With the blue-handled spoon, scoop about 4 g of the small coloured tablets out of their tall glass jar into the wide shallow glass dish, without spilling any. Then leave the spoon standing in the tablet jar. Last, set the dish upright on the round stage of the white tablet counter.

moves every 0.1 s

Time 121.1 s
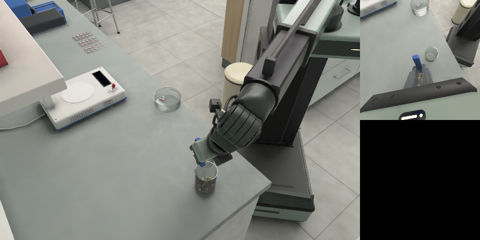C546 R509663374479590539588500547015e536603369

hold
hold
R501502499498500499500
R502504499497500498500
R501503499497500498500
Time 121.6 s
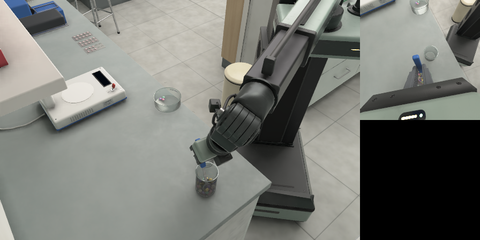C546 R509664373480591537588500547015e535603370

hold
hold
hold
R500498500
R500493500e500492500
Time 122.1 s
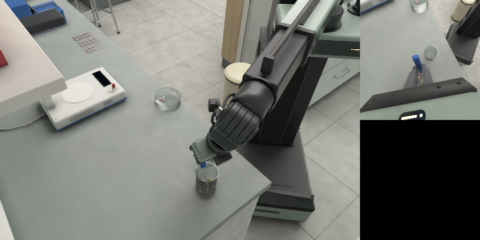C546 R509664373481591536588500547015e535603370

R500487500e500488500
R500487500e500487500
R500493500
hold
hold
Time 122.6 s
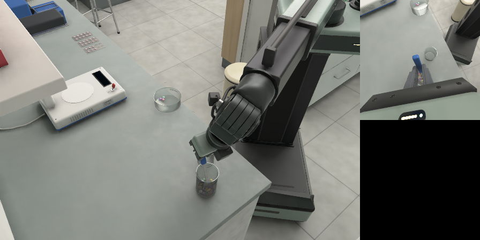C546 R509660373481591536588500547015e535599370

hold
hold
hold
hold
R500501501498500499500
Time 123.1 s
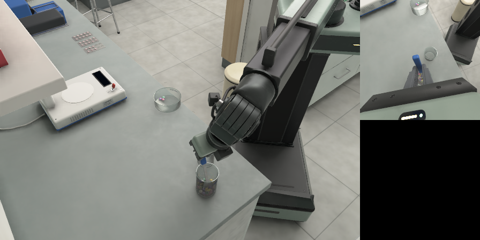C546 R509660373481591536588500547015e535599370

R499503502496500498500
R498505503495500497500
R499505502495500497500
R500504502495500497500
R500504501496500498500
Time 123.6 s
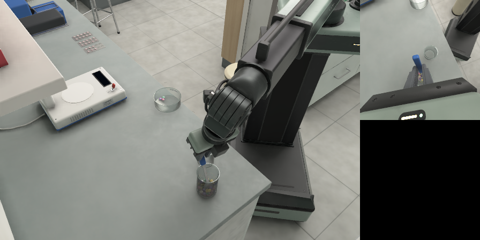C546 R509662374485595529588500547015e532599376

R499502501497500499500
hold
hold
hold
hold
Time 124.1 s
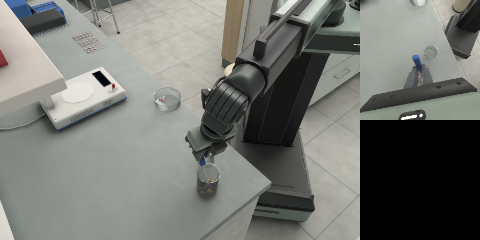C546 R508663375486596526588500547015e531599378

hold
R500497500
R500492500e500492499
R500488500e500489499
R501489500e500490499
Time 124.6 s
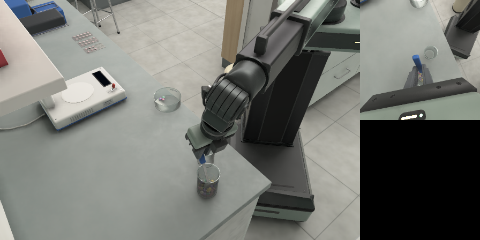C546 R508660375486596526588500547015e531596378

hold
hold
hold
hold
hold
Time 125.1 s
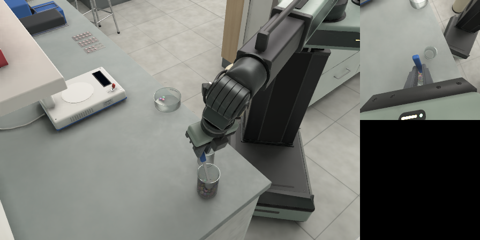C546 R509659375486596526588500547015e532594378

hold
hold
R498503503496500497500
R497506506492500495500
R497506508490500494500
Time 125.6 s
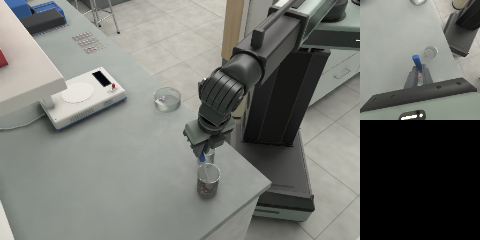C546 R508660376490597520588499547015e529594383

R497504508489500495500
R496503508489500495500
R496502507489500494500
R497501506490500494500
R497500507490500495500
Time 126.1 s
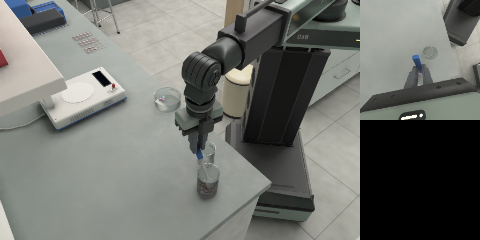C546 R506661380501600500588499547015e522594398

R497499506489500495500
R497498506490500495500
R497497504491500495500
R498496503493500496500
R500497502496500498500
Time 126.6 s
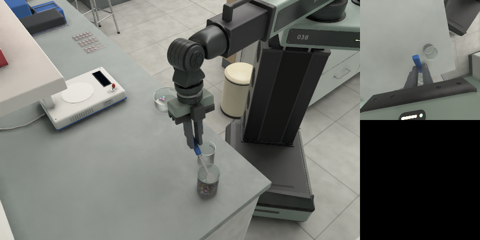C546 R504660382510598482588500547015e516594411

R500499501
hold
hold
R500500500
R500497500
R500494500e500494500
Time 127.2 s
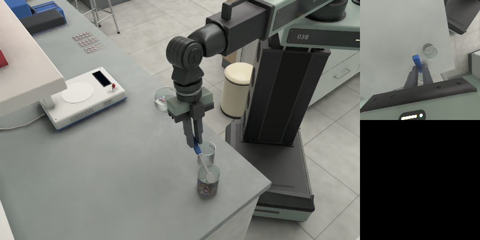C546 R504659382510598481588500547015e516594412

R500493500e500493500
hold
hold
hold
hold
